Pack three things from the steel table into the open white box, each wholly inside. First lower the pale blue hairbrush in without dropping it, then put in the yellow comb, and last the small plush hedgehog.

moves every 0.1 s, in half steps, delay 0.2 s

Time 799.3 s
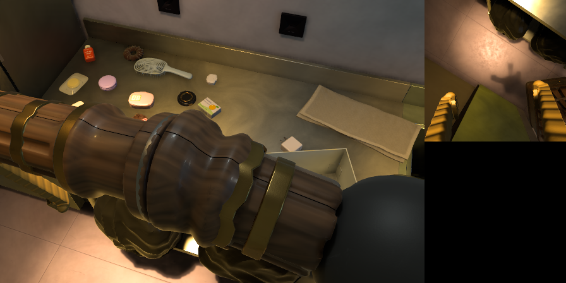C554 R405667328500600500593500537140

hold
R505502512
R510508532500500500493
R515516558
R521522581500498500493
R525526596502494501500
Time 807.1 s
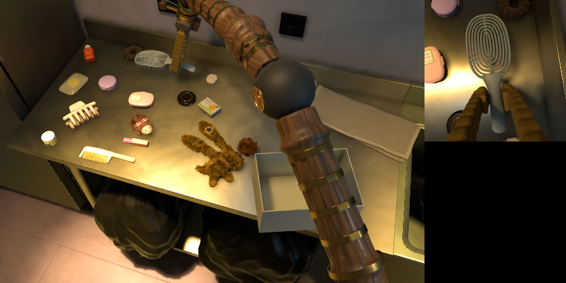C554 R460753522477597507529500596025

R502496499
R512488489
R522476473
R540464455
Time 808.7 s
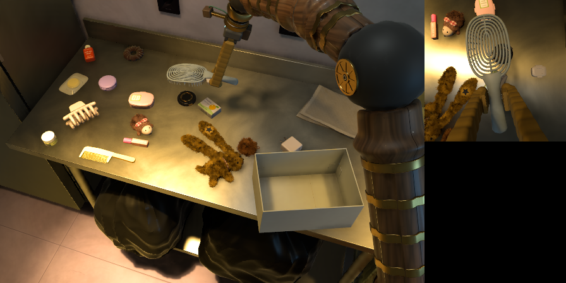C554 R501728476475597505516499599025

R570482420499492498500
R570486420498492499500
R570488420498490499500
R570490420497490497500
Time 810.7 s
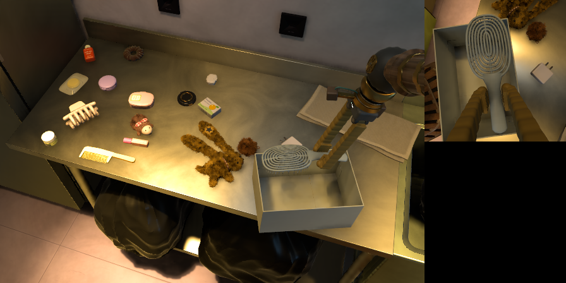C554 R569726398476597499495500600025

hold
R500520500
R498542499
R498562499
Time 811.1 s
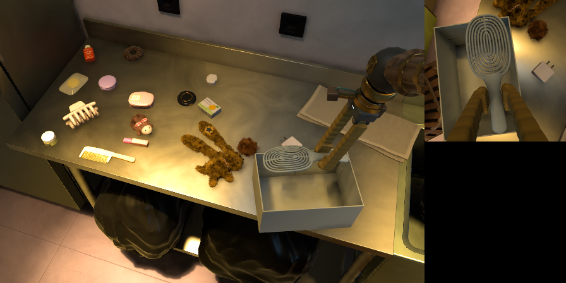C554 R570727398476597499495500600025

R500574500
R500584500
R500586500
R500586500502500501500
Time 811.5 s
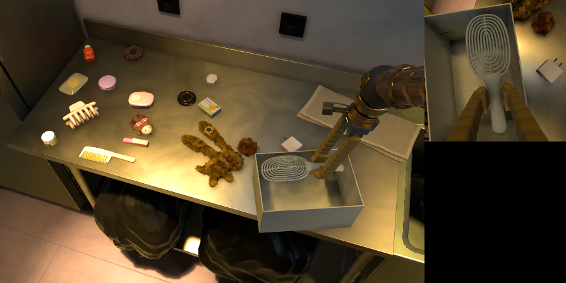C554 R569743398476597498495501600025

R502582501
R500568500
R500554500
R500538500
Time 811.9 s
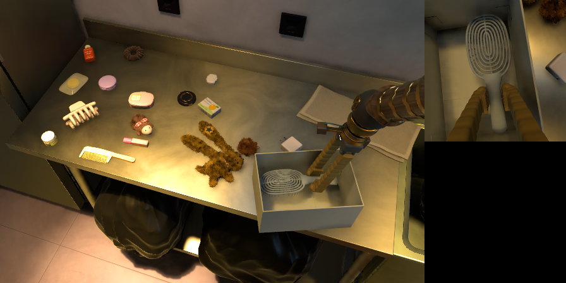C554 R569761398476597499495500600025

R501526498500500500512
R500512500
hold
hold
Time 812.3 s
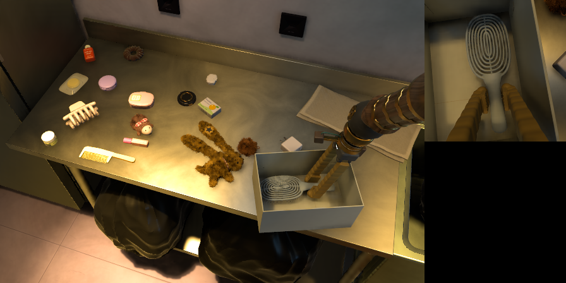C554 R569767398476597499495500600025

hold
hold
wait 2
R501478498
R500456500
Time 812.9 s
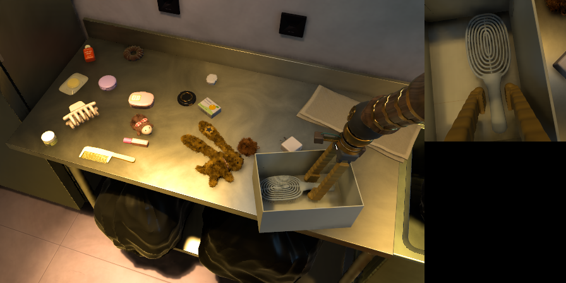C554 R569767398476597499495500600037

R500428500
R500410500
R500396500
R500394500
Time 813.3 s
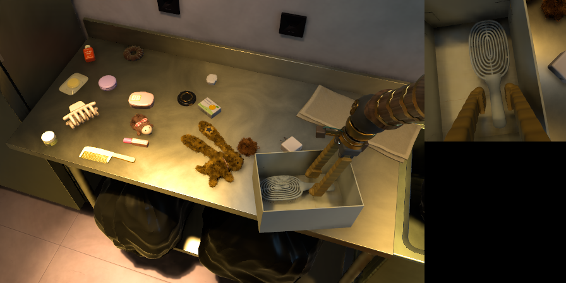C554 R569756398476597499495500600037

R496392501
R484400504
R449432511
R416468518
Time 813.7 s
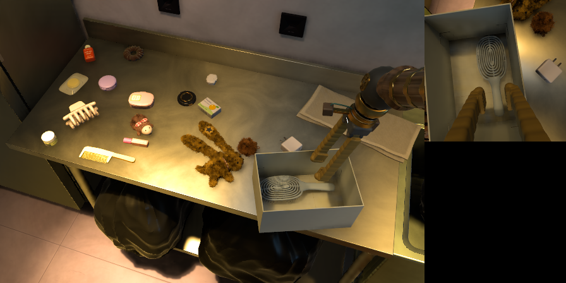C554 R569733398476597500496499600037

R398492523
R393502524499502504500
R392506523499506504500
R392508523501508504500
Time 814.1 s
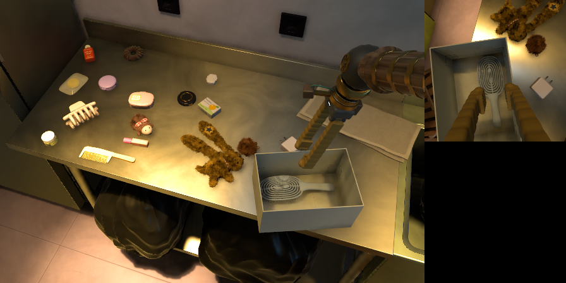C554 R551726402477597499496500600037

R392508523501508504500
R391506525500508506500
R391506525500510506500
R392508523500510506500
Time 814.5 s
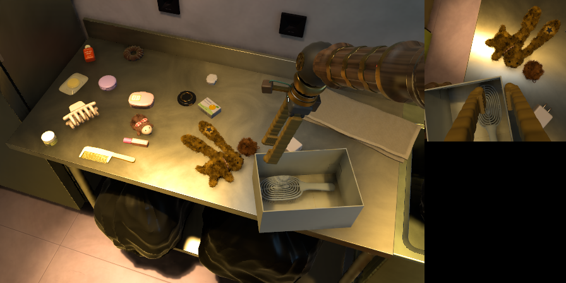C554 R528727407477597500501500600037

R392508523500510506500
R391510525501510504500
R392510523501510504500
R393510524502510507500
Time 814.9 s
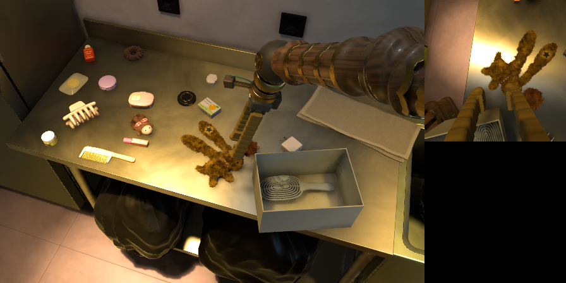C554 R505728412475597502508500600037

R393512524502510507500
R393514526501510504500
R393516526501508504500
R393516524500508506497
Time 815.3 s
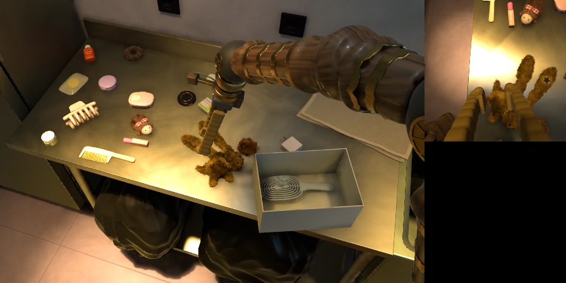C554 R482731417474596504516500599037

R393518524500510506500
R395520524503510505500
R396526522503510505500
R396528522501510504500
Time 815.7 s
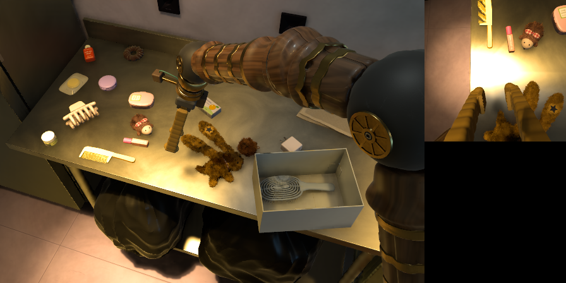C554 R459734422473596506522500597037

R398532523501508504500
R400540522503506505500
R407550521503506505500
R414558519
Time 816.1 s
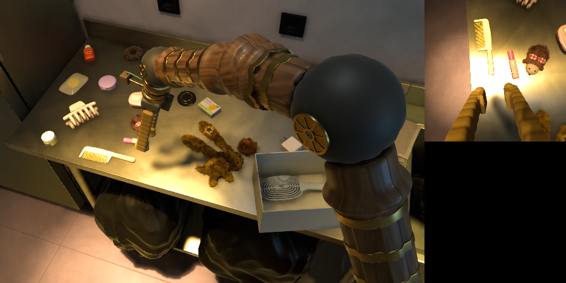C554 R437740427472596508529500596034

R429568517501502502500
R449574512
R473562507
R489544503
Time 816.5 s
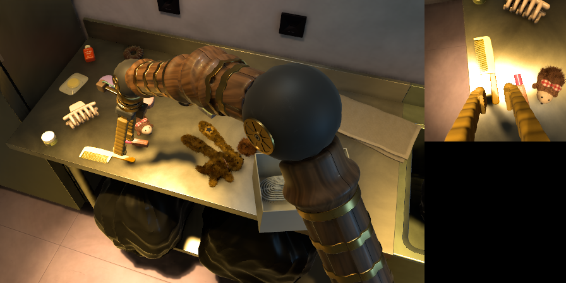C554 R420754431472596509531500595034

R498522499
hold
hold
hold
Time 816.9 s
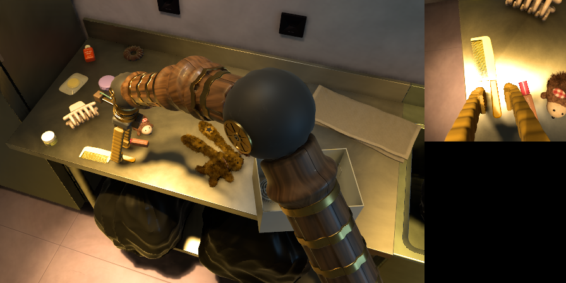C554 R417762431471595510531500595034

R500512500
R500524500
R501528498
R498520499
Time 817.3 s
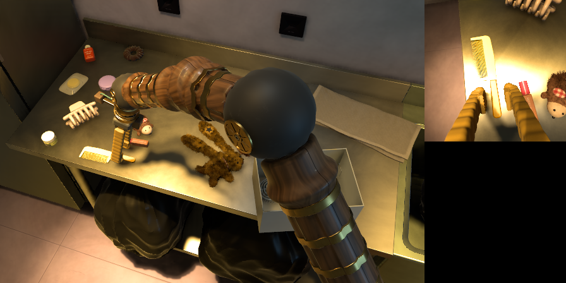C554 R418764431471595510531500595034

R498514499
R500510500
hold
R500502500
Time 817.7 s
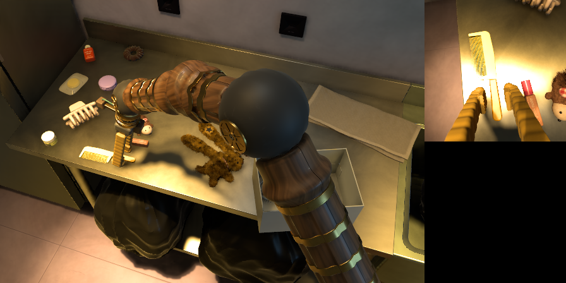C554 R417768431471595510531500595034

R500502500500500500477
hold
hold
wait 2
R500502500
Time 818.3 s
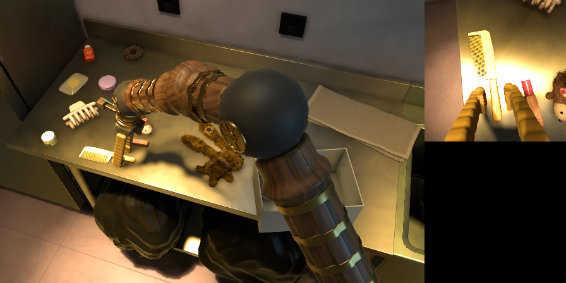C554 R417768431471595510531500595034

hold
hold
hold
R500502500500500500492
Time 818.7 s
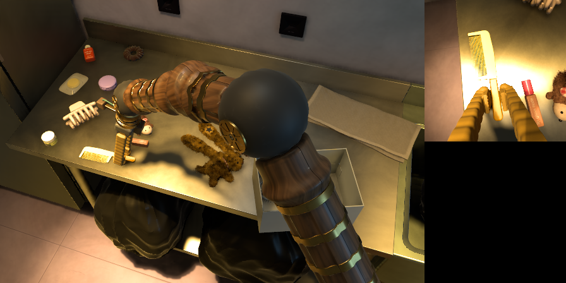C554 R417768431471595510531500595017

R500498500
R500482500
R502460501
R515438506
R528430512
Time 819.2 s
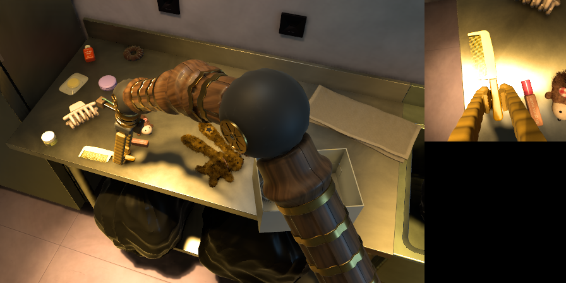C554 R418764431471595510531500595017

R532446511
R530470511
R519488507
hold
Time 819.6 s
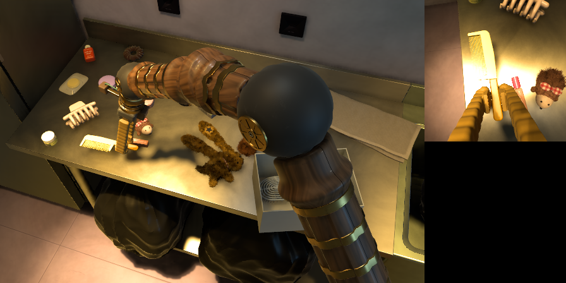C554 R424753434470595510531500595017

hold
hold
R517488492
R535476485
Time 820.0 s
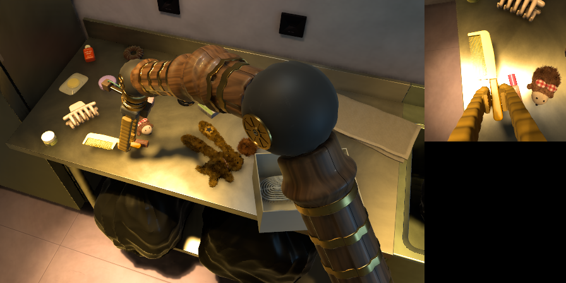C554 R424753434471595510531500595017

R556462478
R572458473500498500500
R586452468500494500500
R591454465499492498500
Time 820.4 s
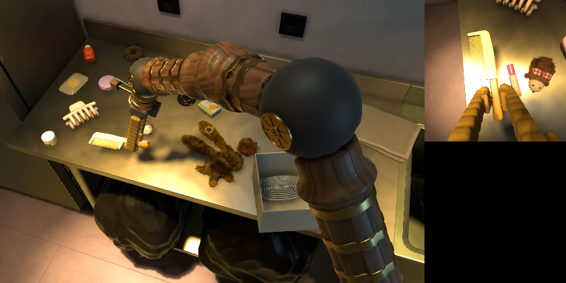C554 R436746430470595510531500595017

R593456466499492498500
R591458464499492498500
R593462464499492498500
R596466463499492498500
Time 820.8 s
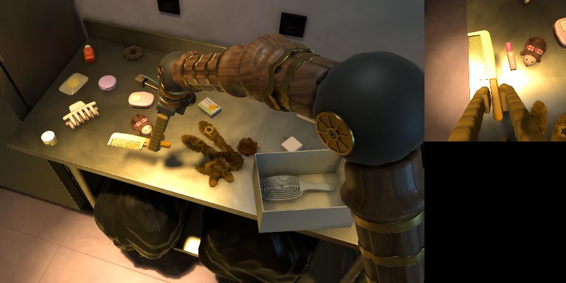C554 R455737422469595509525499597017

R598468463499490498500
R598470461499490498500
R598476463497492497500
R598478463499492498500
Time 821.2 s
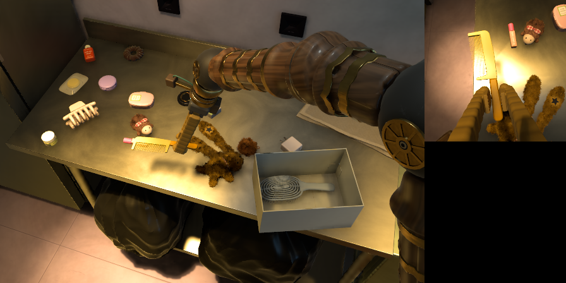C554 R476730414468595507518499598017

R598482461499490498500
R600484462499490496500
R600488462499492496500
R600488462499492498500
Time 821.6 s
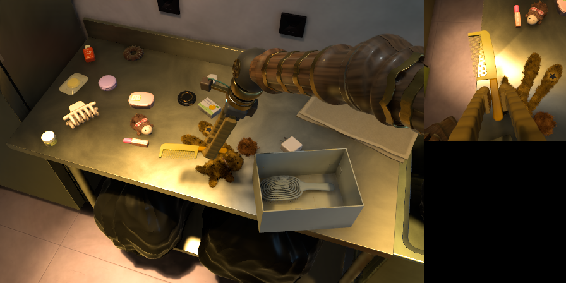C554 R498726406468595504512500599017

R600492462499490498500
R600496462499490498500
R600498462499492496500
R600500462499492496500
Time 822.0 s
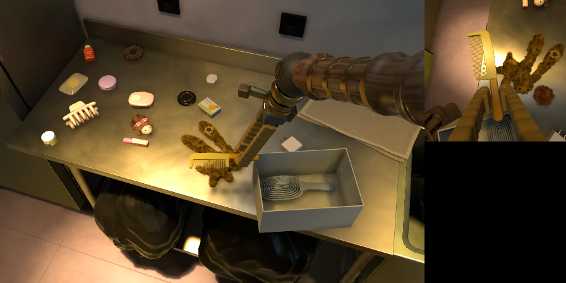C554 R519724398467595502505499600017

R602502462499492496500
R602504462499494498500
R600506462
R600508462499498496500
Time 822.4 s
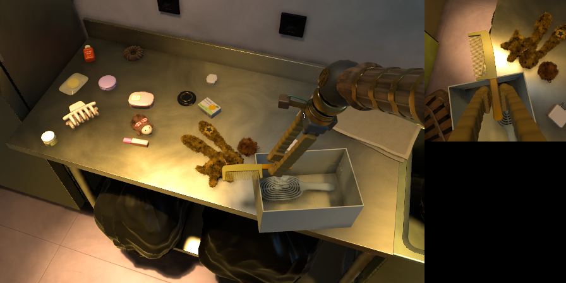C554 R541724389467595501500499600017

R596508463
R588508469
R567506477
R544504485
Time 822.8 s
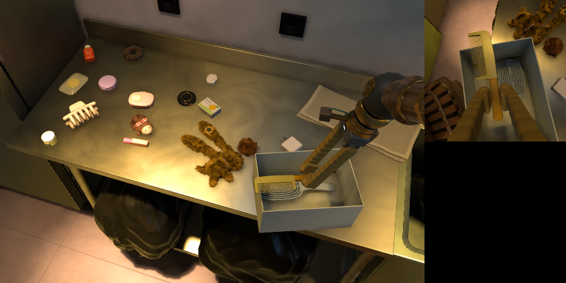C554 R561726382468595501499499600017

R523502492
hold
hold
hold
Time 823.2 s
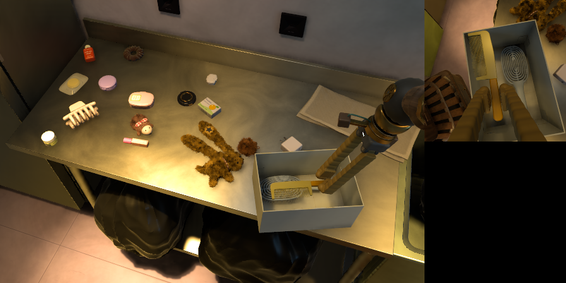C554 R567726379469595500499500600017

R499518502
R499540502
R500560500
R500574500
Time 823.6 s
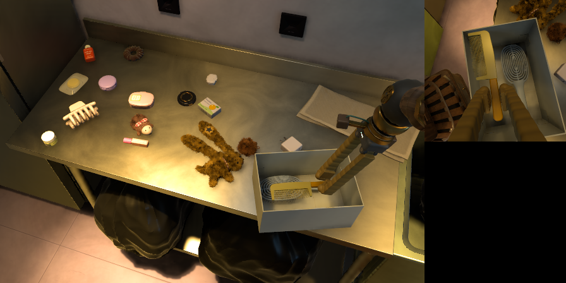C554 R567731380469595500499500600017

R500584500
R500584500
R501584498
R500580500
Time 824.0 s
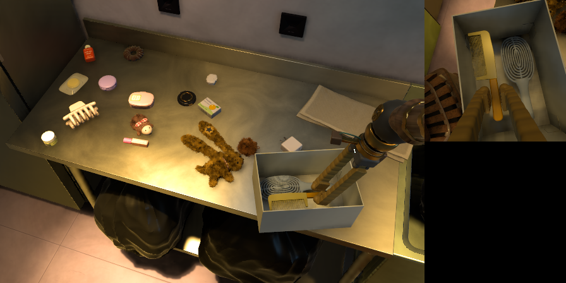C554 R567748380469595500499500600017

R500568500
R500552500
R500536500
R500524500500500500510
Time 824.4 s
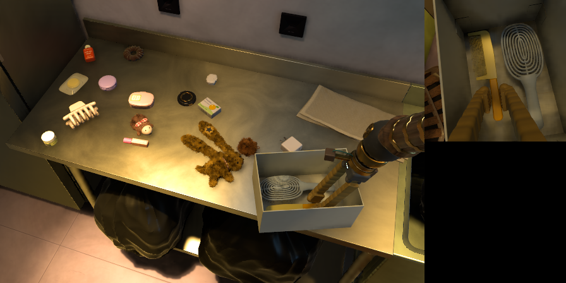C554 R567763380469595500499500600017

R502512501
hold
hold
hold
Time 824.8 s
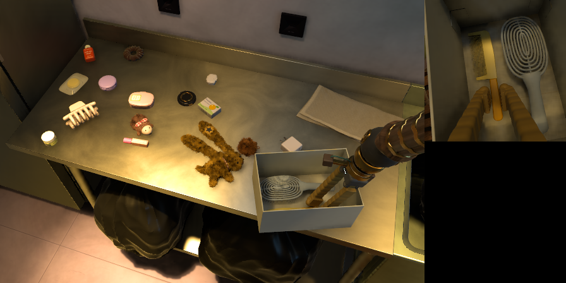C554 R567767380469595500499500600017

hold
hold
hold
R498480499
R498456499
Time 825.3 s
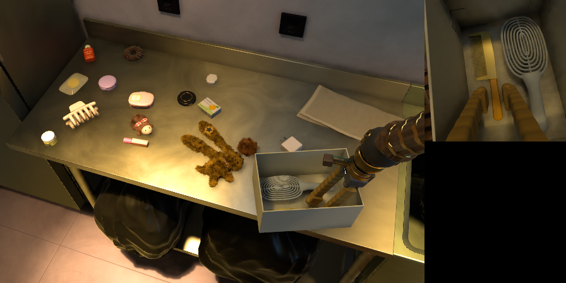C554 R567766380469595500499500600027

R499428502
R498410501
R488400507
R475400516
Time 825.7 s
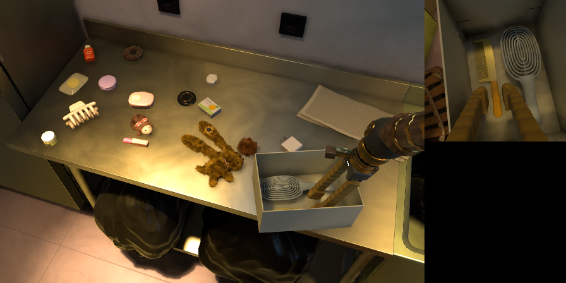C554 R567752380469595500499500600027

R455410527
R440424537
R425444545
R415464551499502502504
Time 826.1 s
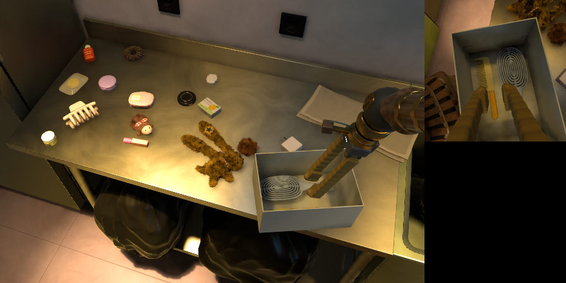C554 R558733385470595500499500600027

R408482555499506502500
R407492557499510502509
R406498559501516502500
R406502559502520501511
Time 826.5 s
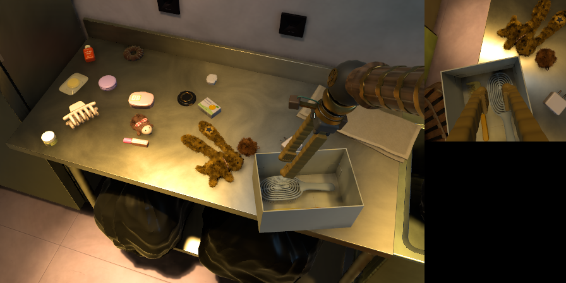C554 R539728397471596500503501600029

R407500557502522501500
R406502559500524500505
R406502559500526500500
R406502559500526500505
